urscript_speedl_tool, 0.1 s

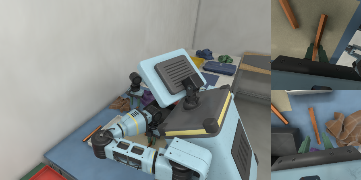R -6 751 1089, -1 100 -1, -92 0 40, 40. L 91 799 763, 0 100 -1, 84 0 -54, 18. Base. Camera 821, 0 50 86, 100 1 0

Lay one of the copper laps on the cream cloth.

speedl(in_tool([0.008, 0.003, 0.036, 0.00, 0.00, 0.00]), a=5) # right
rq_move(162) # right
speedl(in_tool([0.001, 0.002, 0.020, 0.00, 0.00, 0.00]), a=5) # left
rq_move(227) # left
set_base([0.000, 0.000, 0.00])
